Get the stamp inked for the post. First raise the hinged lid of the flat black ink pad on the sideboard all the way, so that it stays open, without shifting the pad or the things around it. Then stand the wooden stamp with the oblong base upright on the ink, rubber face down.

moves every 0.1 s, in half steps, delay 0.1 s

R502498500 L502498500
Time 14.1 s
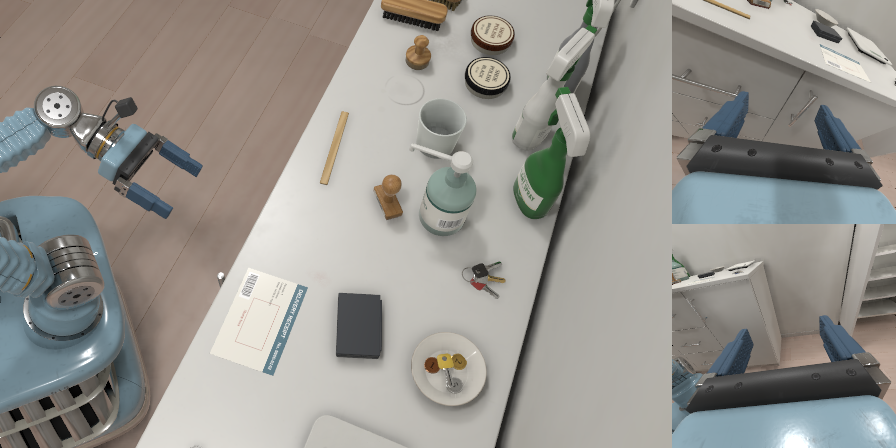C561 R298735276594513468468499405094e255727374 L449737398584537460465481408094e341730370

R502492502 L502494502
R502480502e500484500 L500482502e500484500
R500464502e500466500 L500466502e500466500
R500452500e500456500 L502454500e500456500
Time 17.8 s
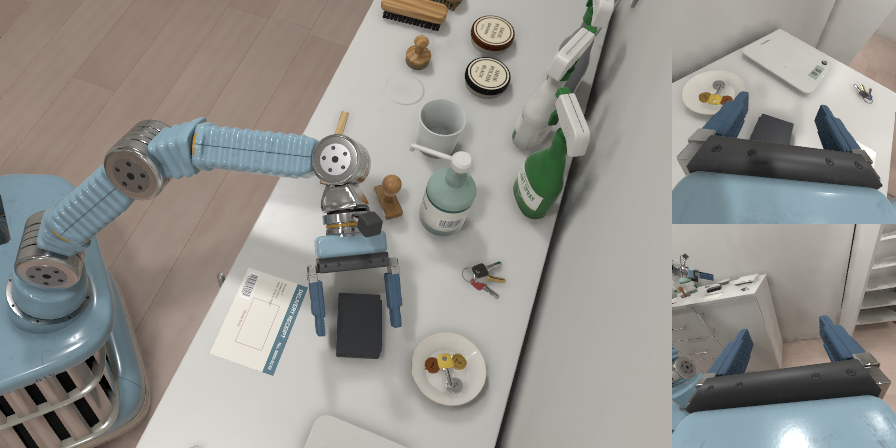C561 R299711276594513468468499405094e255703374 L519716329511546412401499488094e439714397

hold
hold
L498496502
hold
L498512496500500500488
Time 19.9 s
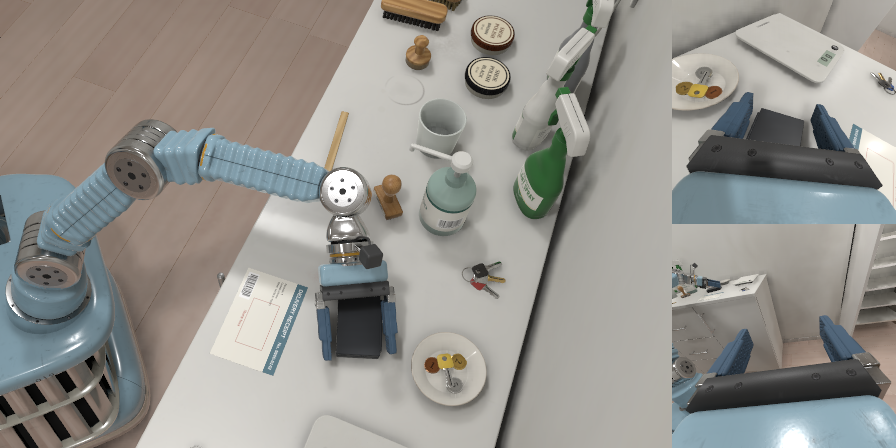C561 R299711276594513468468499405094e255703374 L520729325510546412401500489082e438713398

hold
L498496500500500500497
L498496502
L498496502500500500497
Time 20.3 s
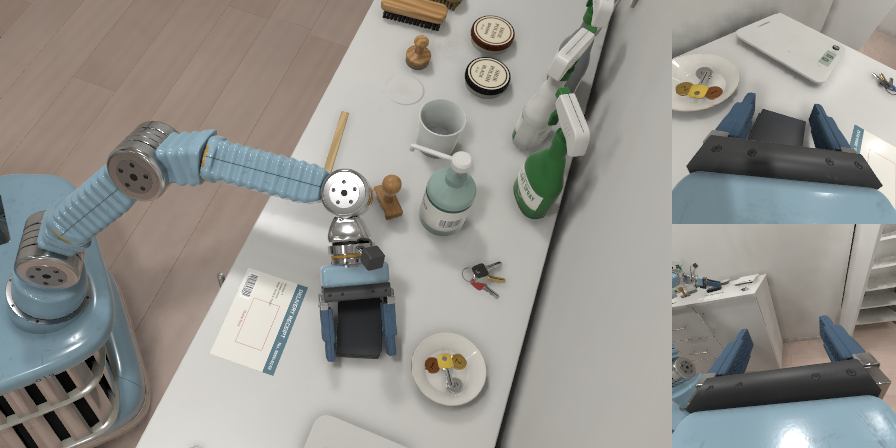C561 R299711276594513468468499405094e255703374 L520729325510546412401500489076e438714398

hold
L498496502498500500497
hold
L498496500500500500497
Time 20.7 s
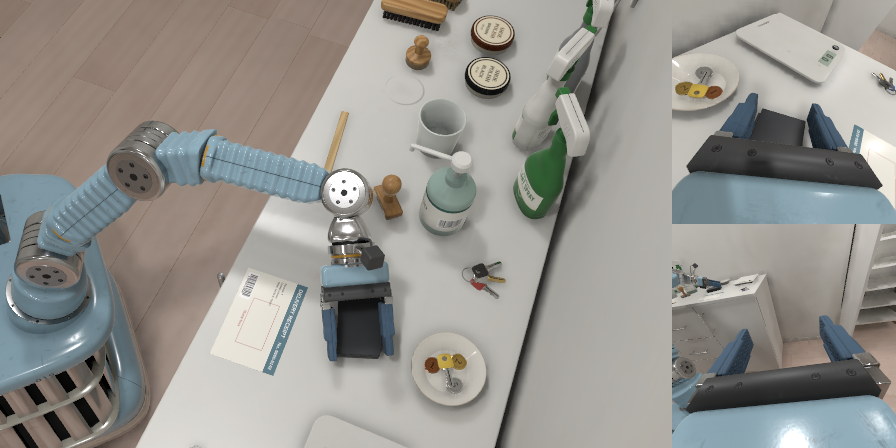C561 R299711276594513468468499405094e255703374 L520729325510546412401500489070e438714398

L498496500
hold
hold
hold
L500494502499500512500
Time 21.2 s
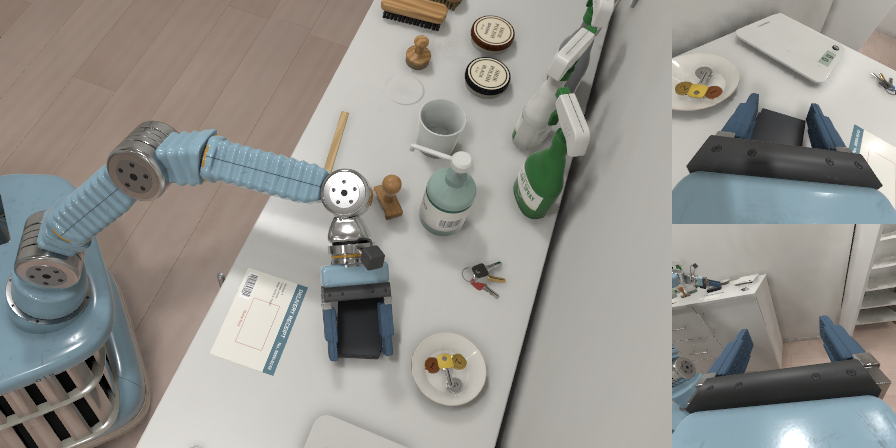C561 R299711276594513468468499405094e255703374 L520729325510546411401499489068e438714398

L502490500501500524500
L504490500502500528500
L502490500500500526500
L500492500499500518497
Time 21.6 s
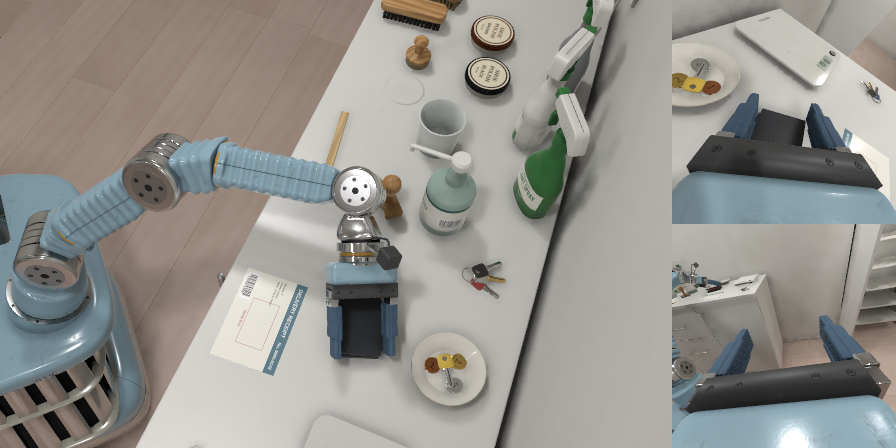C561 R299711276594513468468499405094e255703374 L521728325502547412402484489068e443718395

L498494500500500506509
hold
L498496502500500500500
hold
hold
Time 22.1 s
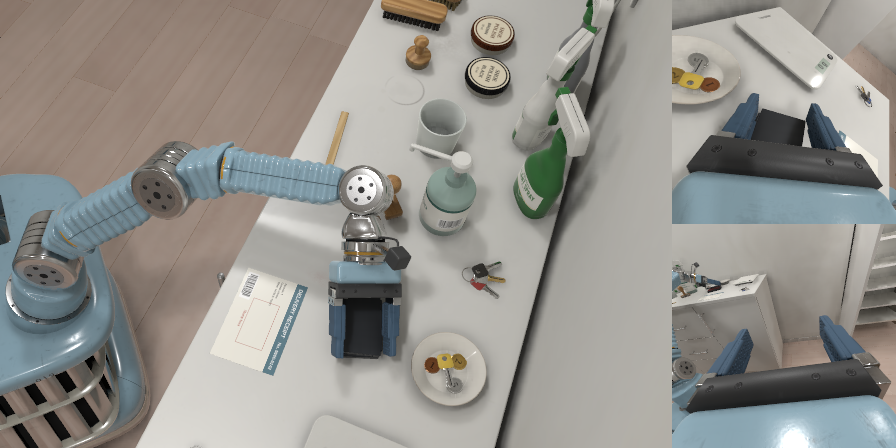C561 R299711276594513468468499405094e255703374 L521728325500547412403478489068e446721394

L498496500500500500511
hold
L498494502502500498500
L496482504509500488500
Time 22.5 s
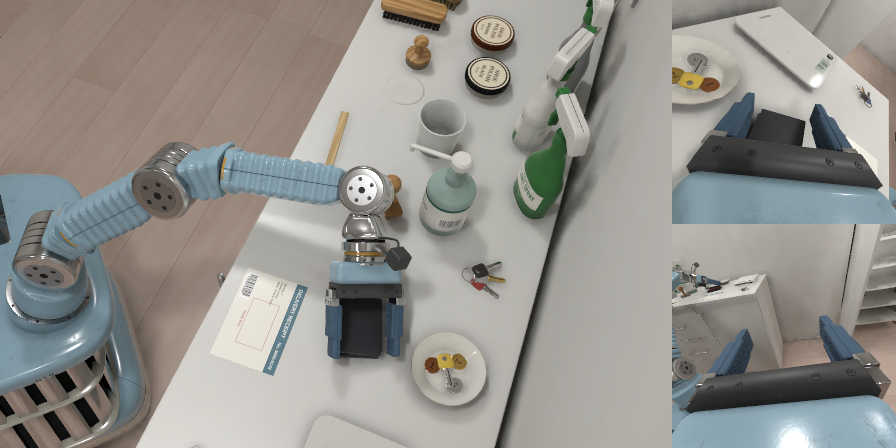C561 R299711276594513468468499405094e255703374 L521728325500547412403478488079e446721394

L492472504517498481500
L488468505521498475500
L485472509524498473497
L481476513526498471500
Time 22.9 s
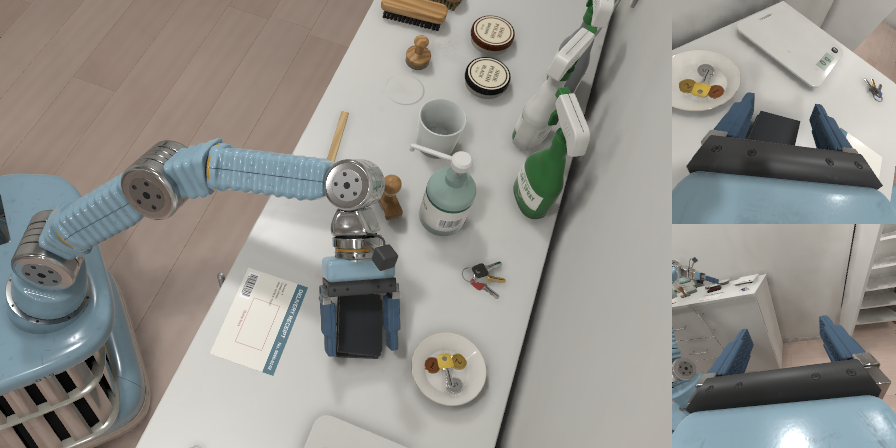C561 R299711276594513468468499405094e255703374 L520723326508557419401494486079e444718392

L479482515526498471480
L477486517526498471500
L479490519526496471474
L477492521526496471500
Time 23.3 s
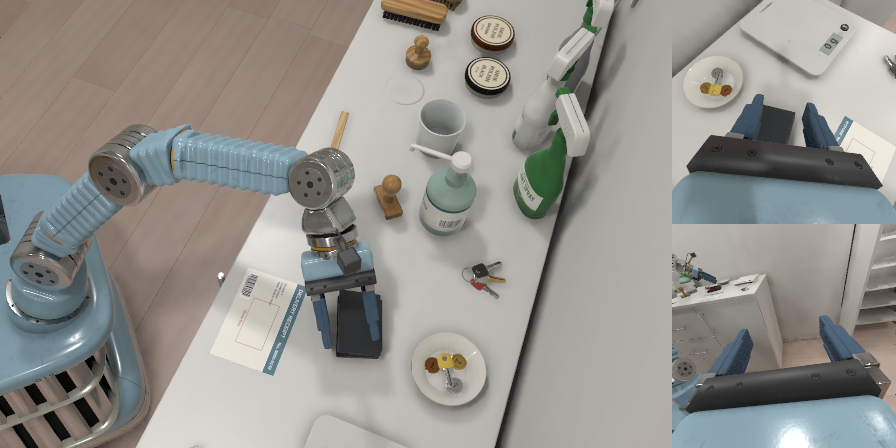C561 R299711276594513468468499405094e255703374 L517721328520567429402514485056e434710393

L477494521526498471475
L477496519526498471500
L479498519526498473478
L479498519524498473500
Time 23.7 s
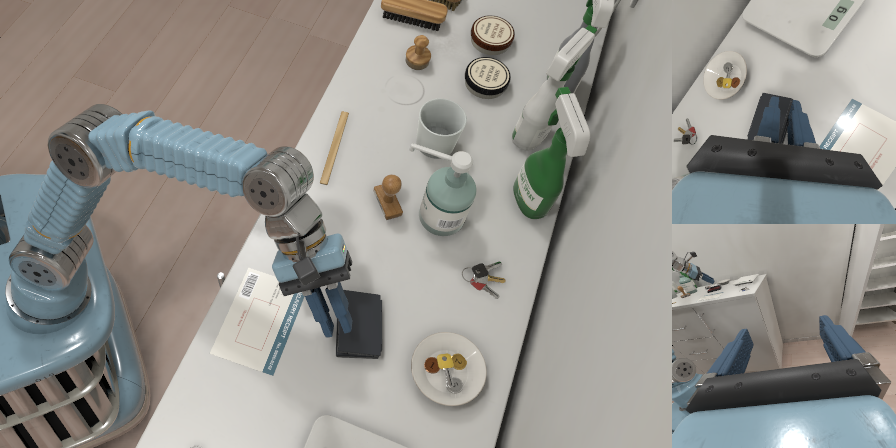C561 R299711276594513468468499405094e255703374 L512721333538574444409539489010e421702396

L479502519524498471500
L481508517526496471500
L485512515526496473500
L489518513526496473500
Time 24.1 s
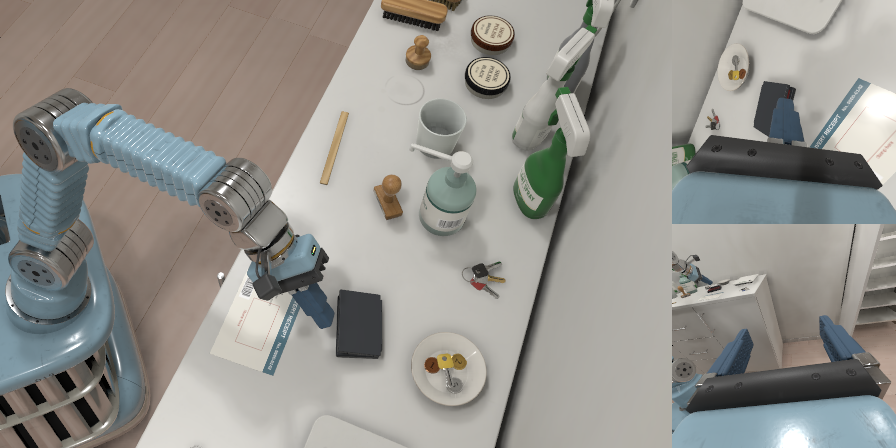C561 R299711276594513468468499405094e255703374 L508722336554573458419558496000e410698399

L493520510526498473500e462490500
L498522506526498473500
L502524504524496473500
L502528500521498475500
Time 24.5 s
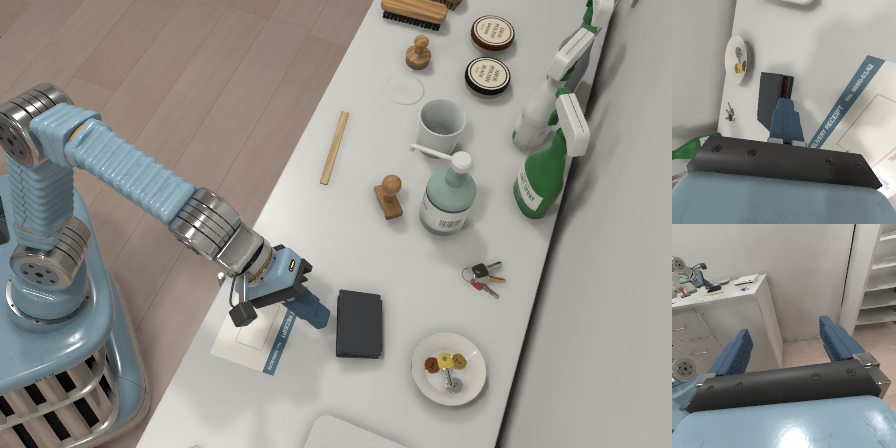C561 R299711276594513468468499405094e255703374 L507727338569567473432573507000e402696399

L504528500519498479500
L510520501513500487500
L514508501504500494500
L516500501
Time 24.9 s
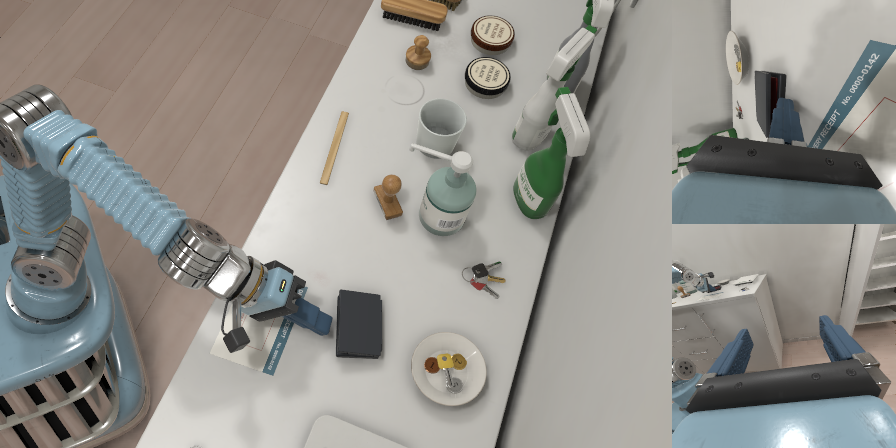C561 R299711276594513468468499405094e255703374 L509733338577560481441580515000e400695398

L514494501
L510488501
L506482500
L506476500
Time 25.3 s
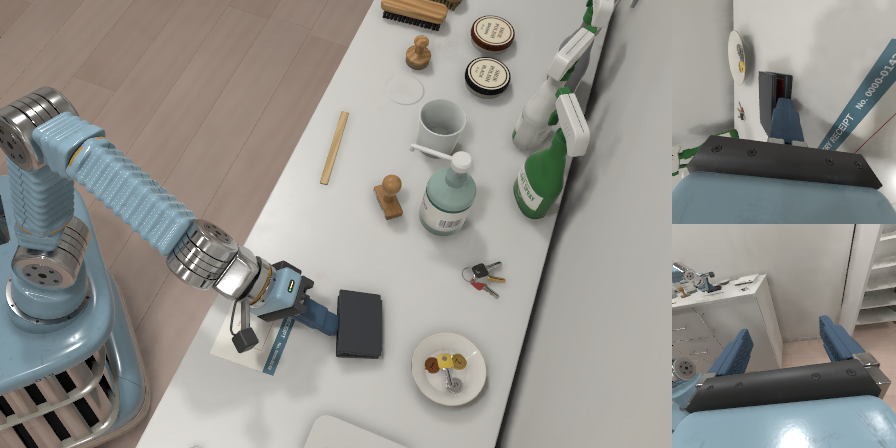C561 R299711276594513468468499405094e255703374 L512732337577560481442580515000e403695398

L508474502
L510476501
L510478501
hold
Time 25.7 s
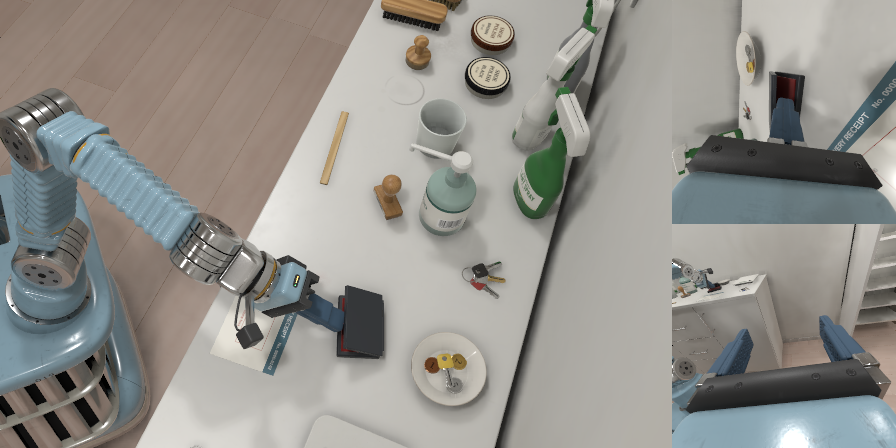C561 R299711276594513468468499405094e255703374 L513728337577560481441580515000e405696397

L502492502
hold
hold
hold
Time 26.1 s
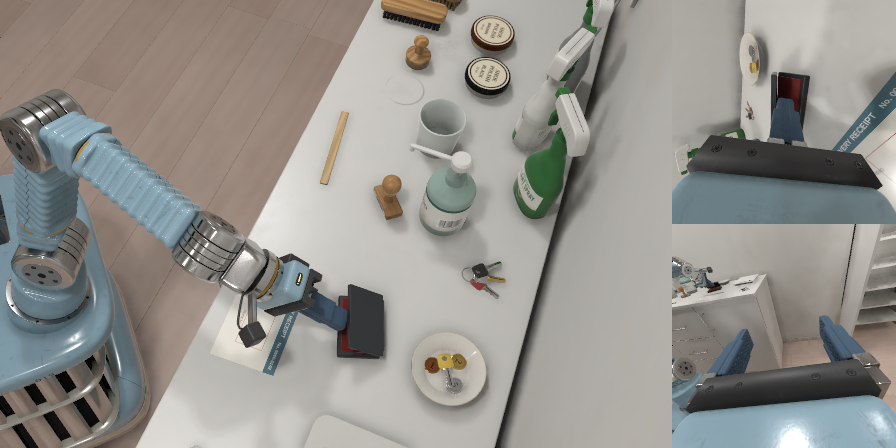C561 R299711276594513468468499405094e255703374 L514726337577560481442580515000e406696397

hold
L500498502
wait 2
L498512498502500506500
L498526496503498512500
L500526496503498516500
L502518500503500516500
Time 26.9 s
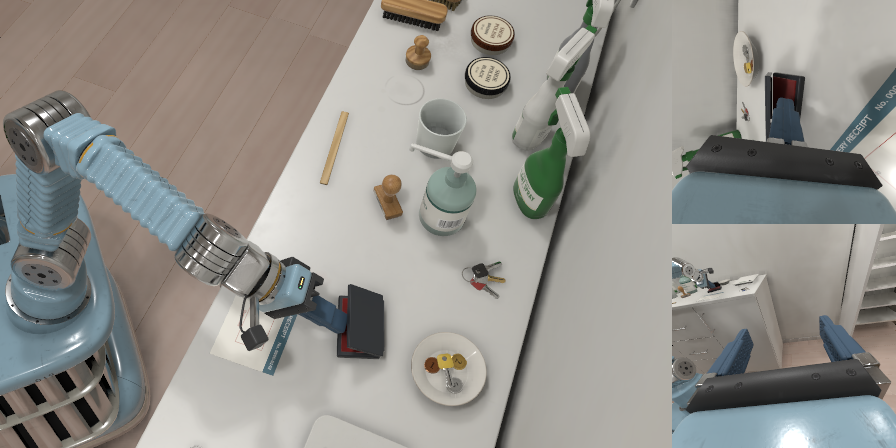C561 R299711276594513468468499405094e255703374 L514729337575564482438577515000e408697397

L502508500503502512500
L502506500502500508500
L504502500
L508498498500500504511
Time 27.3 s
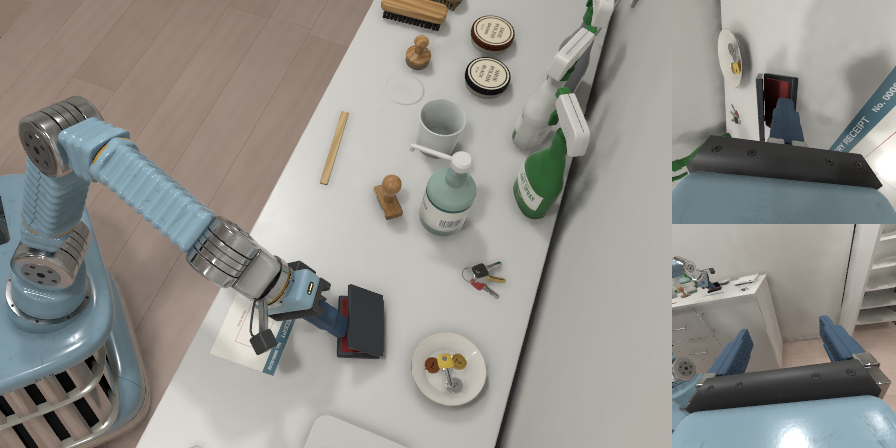C561 R298711276594513468468499405094e255703374 L514731337569570483432571517000e412698396

L510494499502500506500
L510494499502500506520
L512496499502500506500
L512500499501500510512
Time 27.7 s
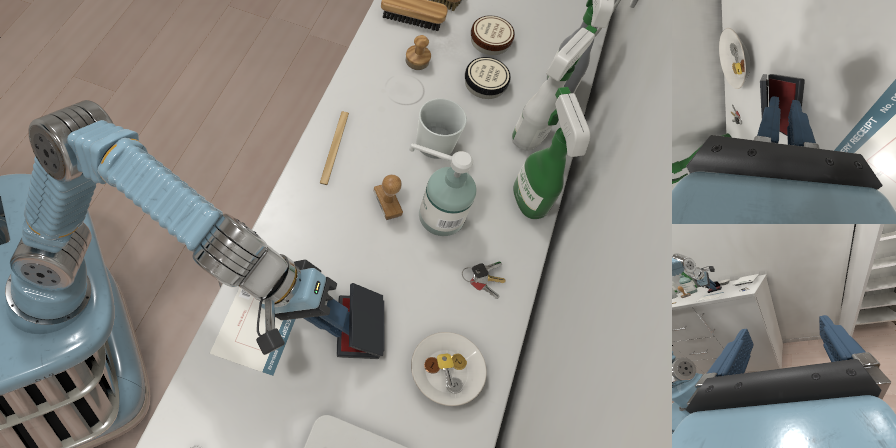C561 R298711276594513468468499405094e255703374 L516730336567572484430569517016e415700396

L514496497501500510500
L514500497501500510513
L514498497501500510500
L514502497503500514512
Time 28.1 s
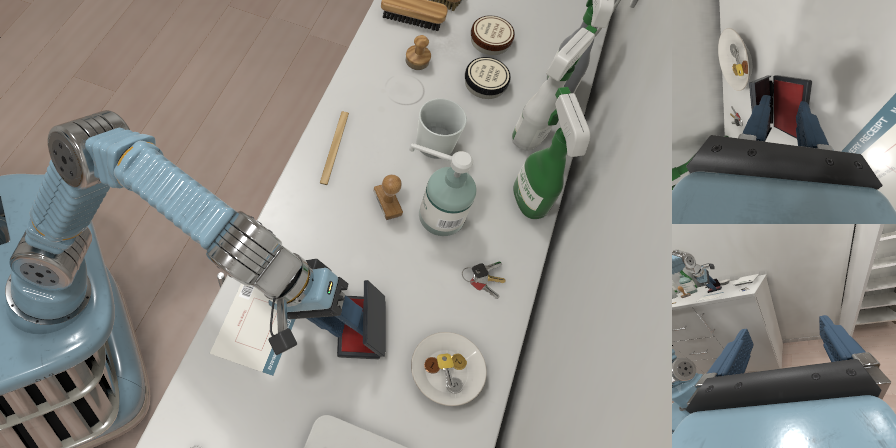C561 R298711276594513468468499405094e255703374 L518728336563577485426564518043e422702394

L516500497503500514500
L516504497503500514512
L516500497503500514500
L516506495503500514512
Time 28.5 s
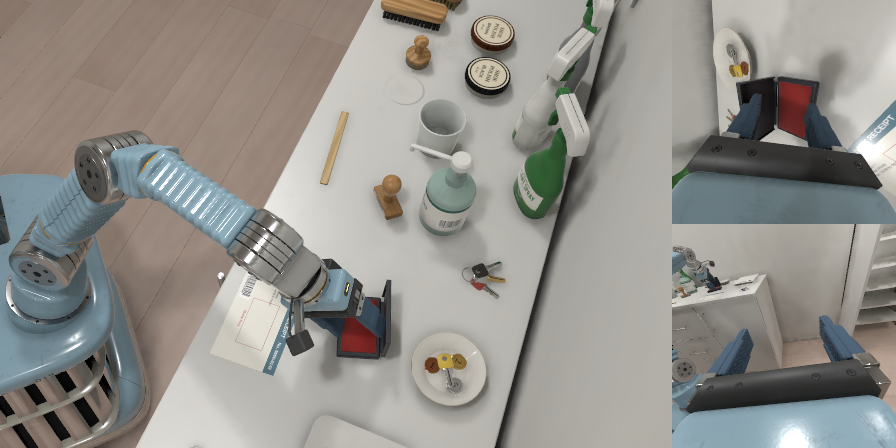C561 R298711276594513468468499405094e255703374 L521727335555583487420556520066e431708389

L510504497502500508500
L506506498
L506498498
L506490498498500500460
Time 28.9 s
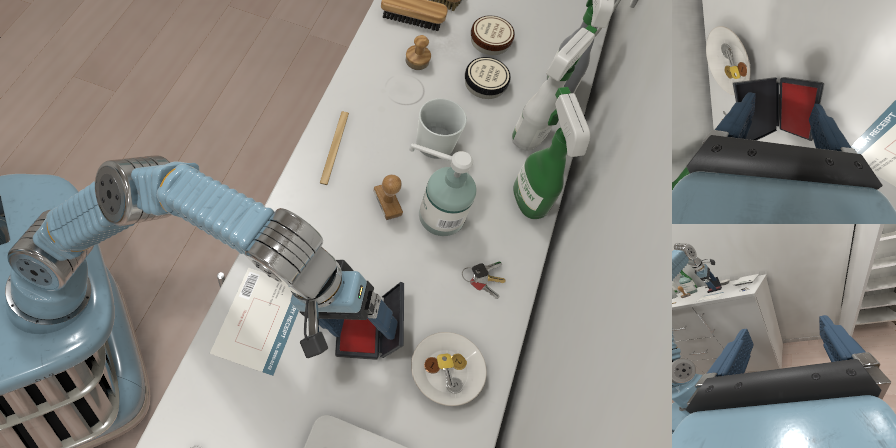C561 R299711276594513468468499405094e255703374 L522727335548587489416550521077e437712383

L504488500498500498460
L500490502500500498460
L498494502500500498460
L498496500500500500460
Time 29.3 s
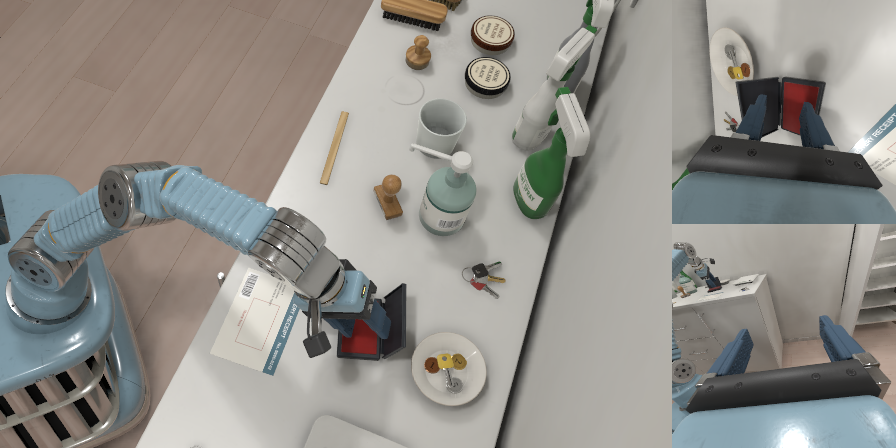C561 R299711276594513468468499405094e255703374 L523726335549587488416550521040e438713382

hold
hold
hold
L502496502498500498500
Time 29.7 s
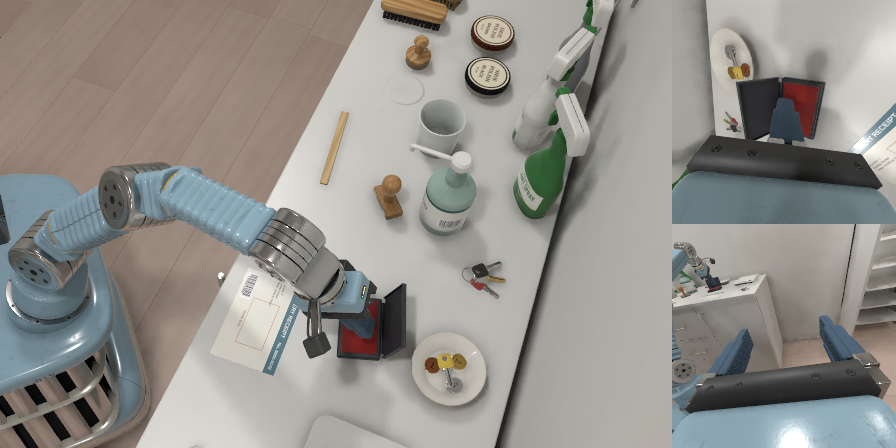C561 R299711276594513468468499405094e255703374 L523726334548587488416550521000e438713381

L514488503497500488500
L526478504493500478500
L532474504494500474500
L534476504494500472500
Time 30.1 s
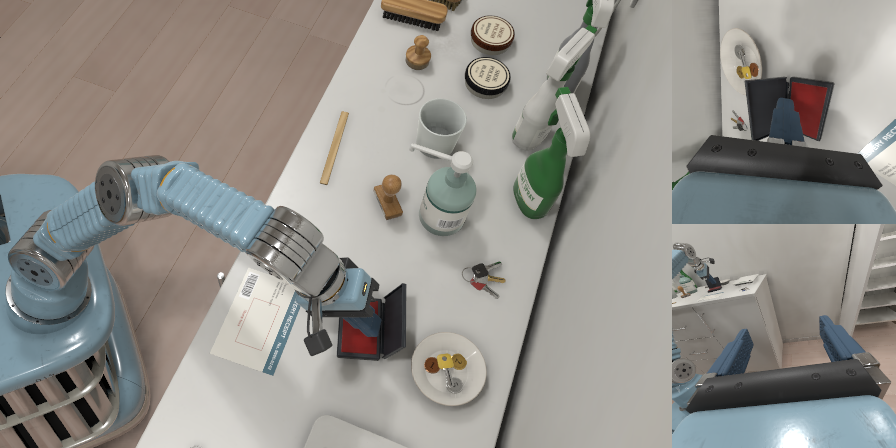C561 R299711276594513468468499405094e255703374 L526724335555582487420557520000e436712384

L530488502494500472500
L522500501492500473500
L518508501495500484500
L516508501
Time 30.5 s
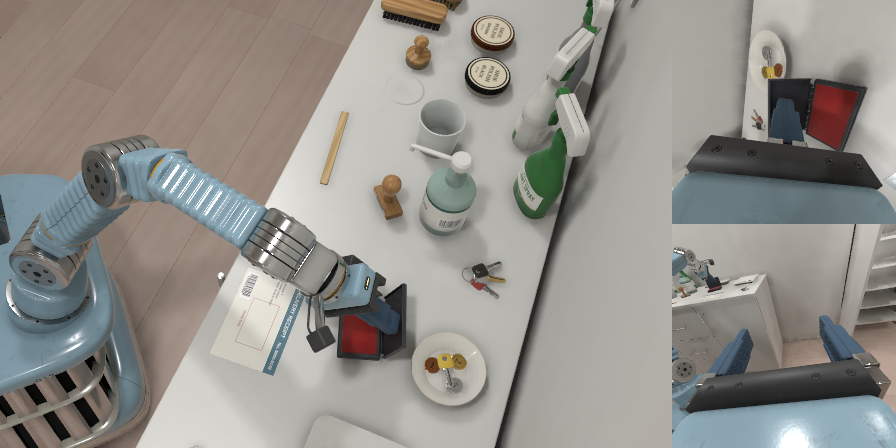C561 R299711275594513468468499405094e255703374 L533722335570569483433572516000e431708390

L516510501
L512512501
L510510501
L508508500
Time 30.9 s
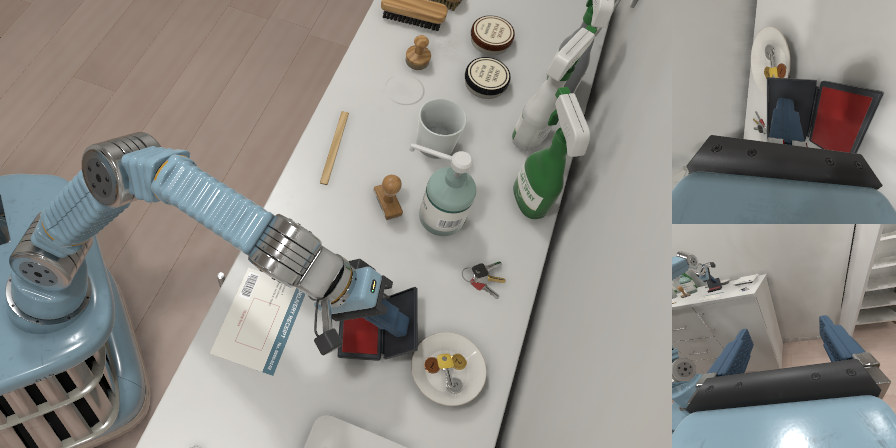C561 R299711276594513468468499405094e255703374 L536725335572568483434574516000e432709390

L506508500
L504508502
L502504502
hold
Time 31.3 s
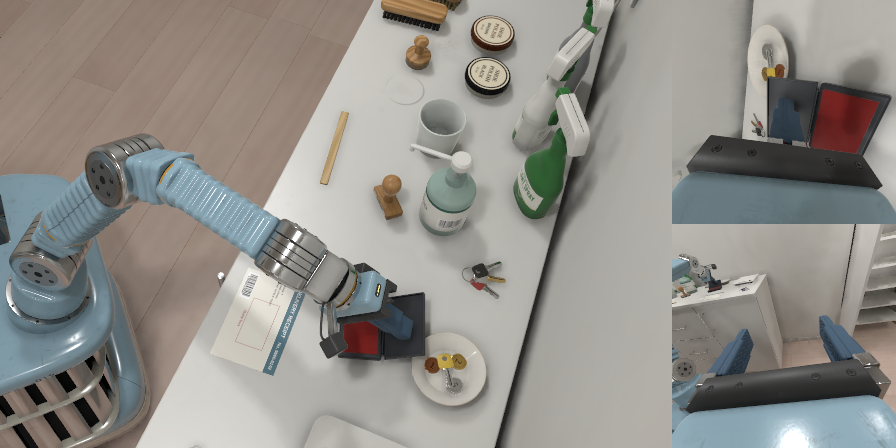C561 R299711276594513468468499405094e255703374 L538727335572568483434574516000e433709390

hold
hold
L498482502
L496466502500502498500
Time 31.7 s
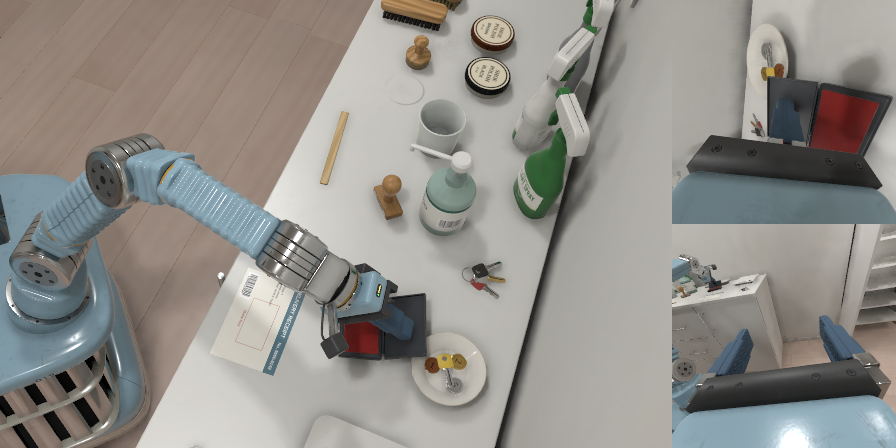C561 R299711276594513468468499405094e255703374 L538728335572567483434574516000e433709390

L490440507508506496500
L481420519518512495500
L474422537526516496500
L473438557530518496540
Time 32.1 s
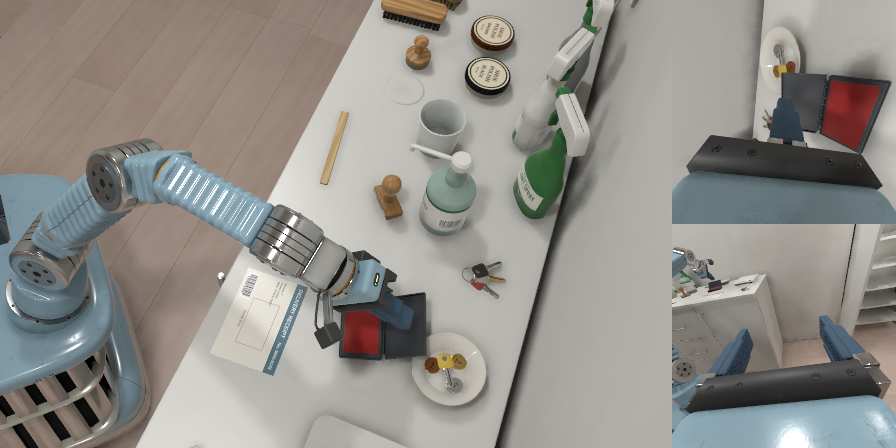C561 R299711275594513468468499405094e255703374 L536717336572567484437574524000e433710388

L476460573532520496540
L477478583534520496540
L479490587534520498540
L479496589534522498540
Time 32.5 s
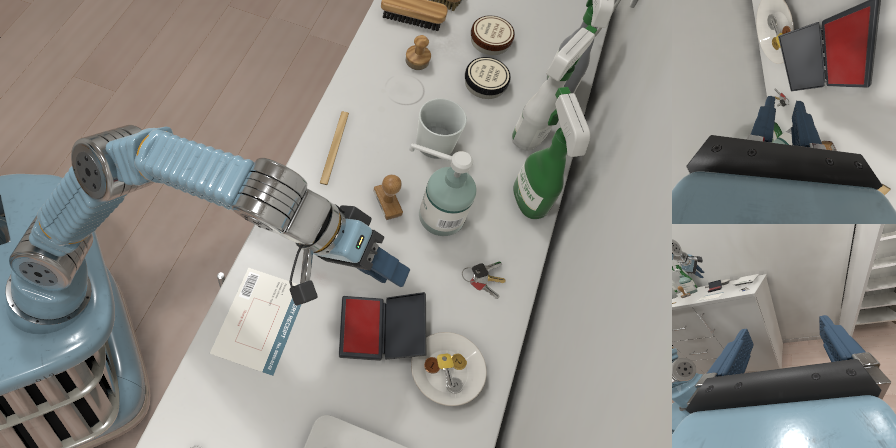C561 R299711276594513468468499405094e255703374 L531709350572568489444567549033e427705392

L479498589532522498527
L477496587532520500500
L479496587534520500500
L481498587534520500500
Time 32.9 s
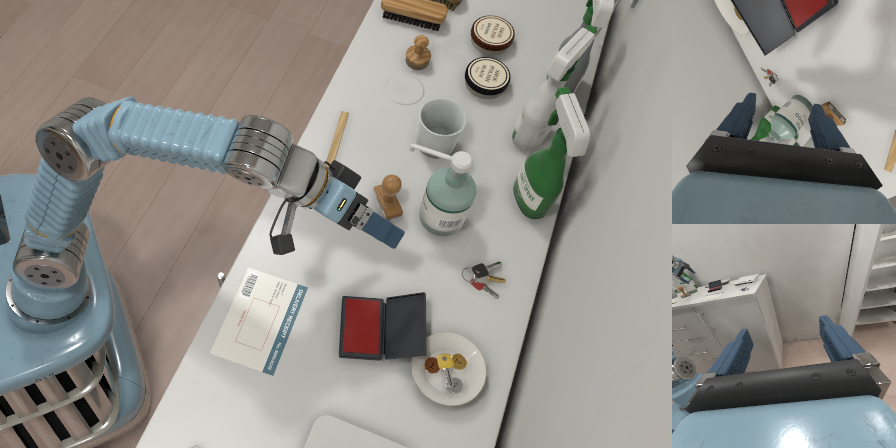C561 R299711276594513468468499405094e255703373 L527708369572569494455553572075e416700397

L481500589534522502500
L485502585532522502500e474490498
L498508568528518502500e490496497
L509512547522512501500e506502500
